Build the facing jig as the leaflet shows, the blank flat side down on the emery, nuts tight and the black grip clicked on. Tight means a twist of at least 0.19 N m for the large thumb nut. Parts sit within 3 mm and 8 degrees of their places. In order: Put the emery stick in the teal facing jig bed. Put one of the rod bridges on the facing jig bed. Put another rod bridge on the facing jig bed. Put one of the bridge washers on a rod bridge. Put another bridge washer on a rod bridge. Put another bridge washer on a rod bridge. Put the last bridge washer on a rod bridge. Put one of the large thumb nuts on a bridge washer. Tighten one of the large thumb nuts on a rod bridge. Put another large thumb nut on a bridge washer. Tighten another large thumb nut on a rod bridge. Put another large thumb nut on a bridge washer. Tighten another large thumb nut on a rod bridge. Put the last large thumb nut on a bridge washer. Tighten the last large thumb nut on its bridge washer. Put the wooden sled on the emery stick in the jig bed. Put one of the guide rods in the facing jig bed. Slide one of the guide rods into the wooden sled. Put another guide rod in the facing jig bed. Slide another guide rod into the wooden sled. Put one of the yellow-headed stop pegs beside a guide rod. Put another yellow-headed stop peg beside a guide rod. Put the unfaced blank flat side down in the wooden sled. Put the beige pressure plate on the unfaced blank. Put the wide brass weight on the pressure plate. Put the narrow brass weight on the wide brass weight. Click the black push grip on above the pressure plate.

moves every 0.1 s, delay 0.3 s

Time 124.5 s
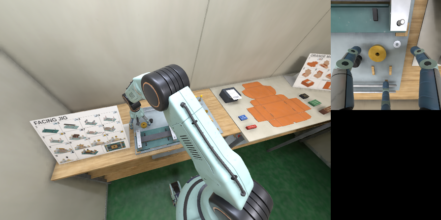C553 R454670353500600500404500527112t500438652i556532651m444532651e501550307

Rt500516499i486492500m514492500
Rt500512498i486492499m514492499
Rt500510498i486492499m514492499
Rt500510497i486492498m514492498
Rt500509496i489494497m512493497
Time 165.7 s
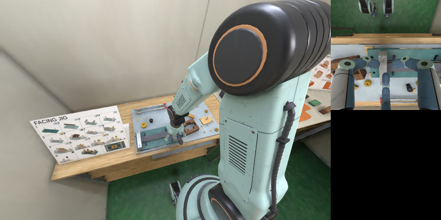C553 R522659323499600500404499527030t500477632i520511633m480512633e537518289

R554507514
R554508514
R553509513
R553511513
R552513514500500498500
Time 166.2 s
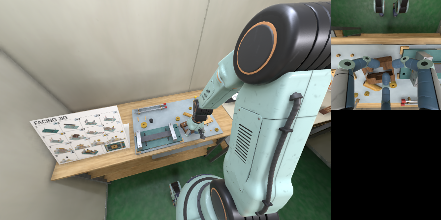C553 R548662330499600500404499527030t500477632i520511633m480512633e549520295

R553515514
R551515513
R549514513
R541512511
R527508507
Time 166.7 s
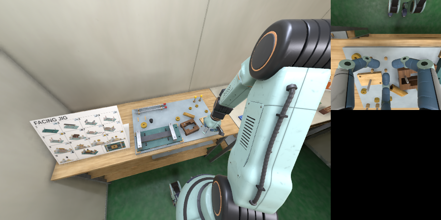C553 R576668337499600499404499527030t500477632i520511633m480512633e564528304

R515505504
R506502502
R502501501
hold
R500500500
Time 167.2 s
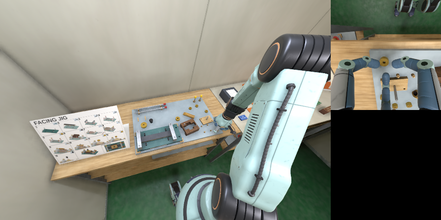C553 R592673341500600500404500527030t500477632i520511633m480512633e572533307

hold
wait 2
R500502500
R500504500
R500507501
R500510501
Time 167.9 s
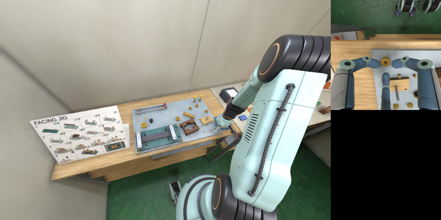C553 R592674341500600500404500527030t500477632i520511633m480512633e572533307

R500512501
R500512500
R500510500
R500506500
hold
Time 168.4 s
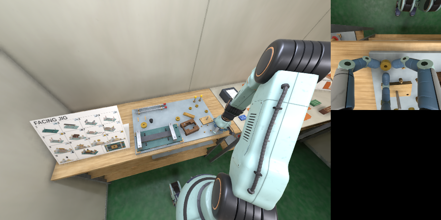C553 R592679341500600500404500527030t500477632i520511633m480512633e574537311

hold
R500500500
hold
Rt500506500i496497500m504497500
hold
Ri496498500m504497500
Rt500501500i495498500m501500500
Rt500499500i499500499m502499499
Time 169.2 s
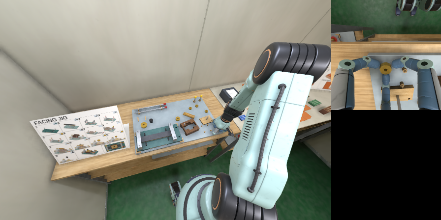C553 R592680341500600500404500527026t500480632i518510633m482510633e574538312

Rt500502498i496498497m505497497
Rt500505497i493496495m508495495
Rt500504497i494496496
R500499500i495497497m506497496
R499495500500499500500
R496490499500496500500m505497497
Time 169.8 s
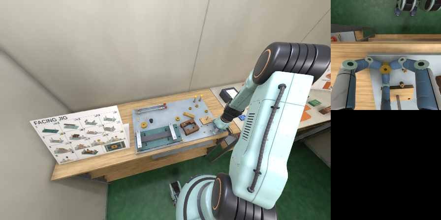C553 R592680341500600500404500527020t500482632i515508632m484509632e574538312

R486483496500489500500
R474478493500480500500
R461478490500471500500
R453480488500464500500
R449482487499461500500
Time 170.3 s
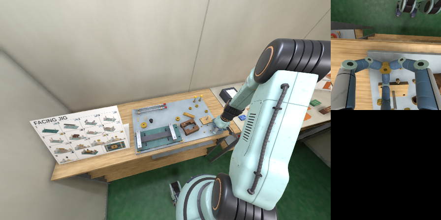C553 R586673340500600500401500510020t500482632i515508632m485509632e569532307

R448484486499459500500t500505498i494496496m506496496
R448488486499459501500i493495495m507495495
R446490486499458501500t500506497
R446491486500459501500
R446492486500460501500
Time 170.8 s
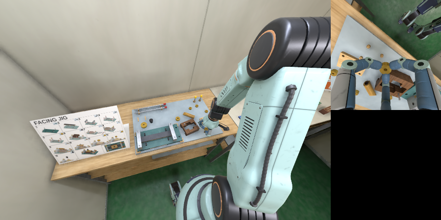C553 R562665333501600500415501447019t500482632i515508632m485509632e553522298

R446492486500460501500
R446493486499459501500
R450496488499461501500
R455500489499464501500
R469503492500475501500
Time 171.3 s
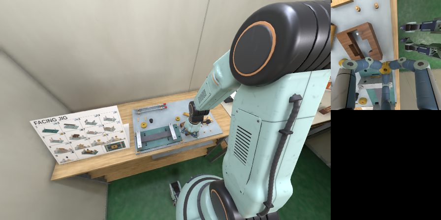C553 R533660325501600501476501403019t500482632i515508632m485508632e540518290

R483504496500487501500
R493503498500495501500t500505498i495495497m506496497
R497501500500498501500t500504498i496496497m504496497
hold
hold
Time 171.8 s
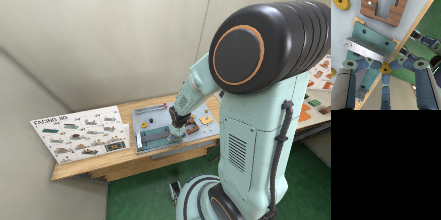C553 R516660321500600500523500403019t500482632i515508632m485508632e533519289

hold
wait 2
R500501500
R500502499
R501504499
R501506500
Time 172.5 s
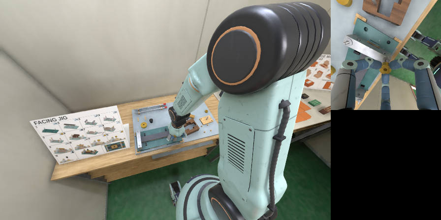C553 R515661321500600500524500403020t500482632i515508632m484508632e533519289

R500508500
R500508500
R500507499
R500506499
R500505500
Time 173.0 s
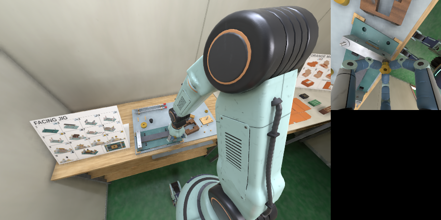C553 R516664321500600500524500403020t500482632i515508632m484508632e532521292

R500503500
Rt500505497i495496497m505496497
Rt500506497i494495497m506495497
Ri494495496m506495496
hold
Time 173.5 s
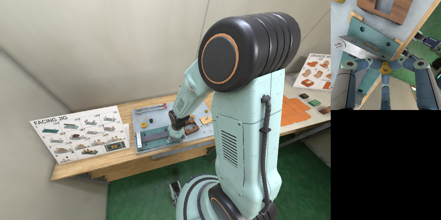C553 R516666321500600500524500403019t500482632i515507631m485508632e531522294

R500502500500504500500
R500502500499523500500
R500501500499543500500
R500501500500552500500
R500501500500554500500
R501501500499554500500
R501502500499555500500
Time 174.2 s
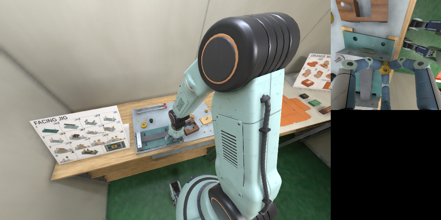C553 R516666321500600500462500407019t500482631i515507631m485508631e531522294

R501502499500555501500
R501501499500555501500
R501501499500555500500
R501501499499555500500
R501501499499556501500
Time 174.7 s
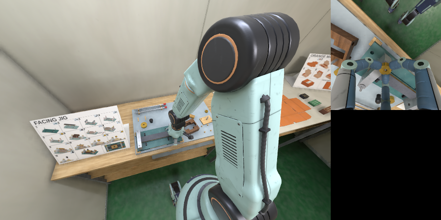C553 R515666321500600500403500474019t500482631i515508631m484508632e531522294

R501502499500555501500
R501502499500555500500
R501501499499556500500
R501501498499555500500
R501501498500554500500
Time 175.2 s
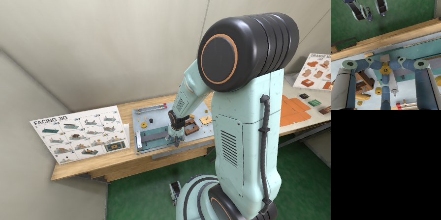C553 R515666321500600500435500576019t500482631i515508631m484509632e531522294

R501501498500554501500
R501502498500554501500
R500502498500555500500
R500501498500555500500
R500501499500555500500
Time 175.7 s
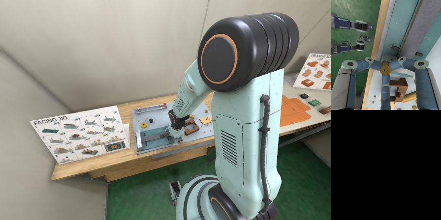C553 R516666321500600500520500598019t500482631i516508631m485509631e531522294

R500501499500555500500
R500501499500555500500t500506496i493495496m506493496
R500501499500554500500
R500501499500555500500
R500501499500556500500
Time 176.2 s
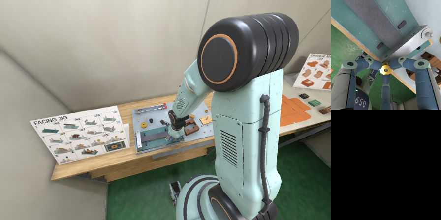C553 R516666321500600500594500533019t500482631i516507631m485509631e531522294

R500501499500555501500
R500501499500551501500
R500501499499533500500
hold
Rt500506497i493496496m505494497
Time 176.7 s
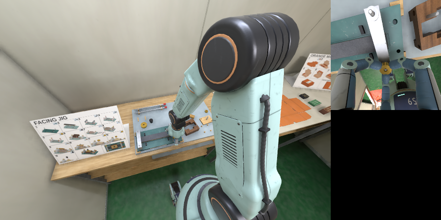C553 R516666321499600500579501438019t500482631i516507631m485508631e531522294

hold
Rt500505498i495497498m504495498
R500501499500499500500t500502499i498499499m502498499
R500502499500496500500t500499500i501500500m499501500
R500502500500491500500t500497500i503501500m497502500
R500501500500484499500
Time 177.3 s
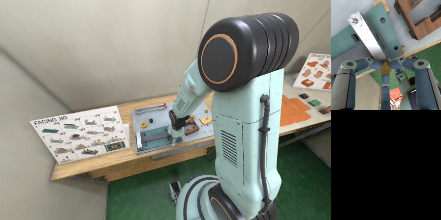C553 R516666321500600500573500432020t500481631i516507632m485508632e531522294

R500500500500469499500
R499500500500455500500
R500500500500449500500
R500500500500448500500i500501500
R500500500500447500500i501502500m499501500
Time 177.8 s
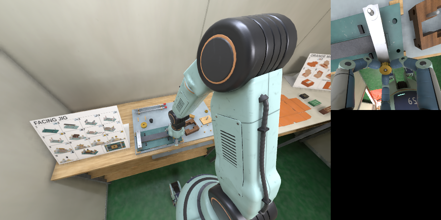C553 R516666321500600500596500471026t500479631i519508632m482510632e530522294

R500500500500448500500
R500500500500448500500
R500500500500447500500t500499501i500501501
R500500500500447500500m500500501
R500500500500448500500
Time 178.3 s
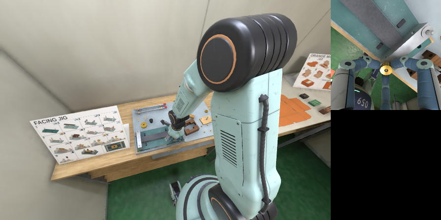C553 R516666321500600500570500572028t500478631i520510632m481511632e531522294

R500500500500448500500
R500500500500447500500
R500500500500447499500
R500500500500447499500m500501500
R500500500500447500500
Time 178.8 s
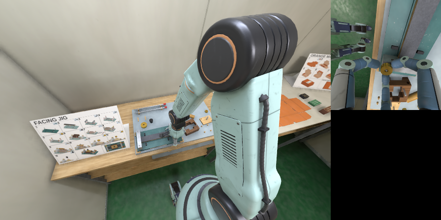C553 R516666321500600500488500599029t500477632i520511633m481511633e531522294

R500500500500447500500
R500500500500447500500
R500500500500447500500
R500500500500448500500
R500500500501447500500
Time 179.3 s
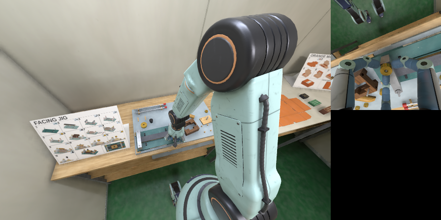C553 R516666321500600500410500544029t500477632i520511633m481512633e531522294

R500500500501447500500
R500500500500446499500
R500500500500447499500
R500500500500448500500
R500499500500448500500
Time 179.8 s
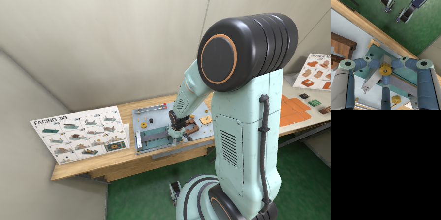C553 R516666321500600500415500448029t500477632i520511633m481512633e531522294

R500499500500447500500
R500500500501447500500
R500500500501451500500
R500500500500469500500
R500500500500489500500
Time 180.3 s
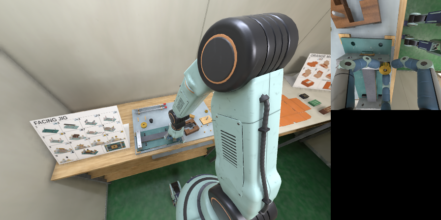C553 R516666321500600500506500400029t500477632i520511633m481512633e531522294

hold
hold
R500500500500502500500t500505500i495498500m504497500
R500500500500503500500
R500500500500503500500i495498500m504497500
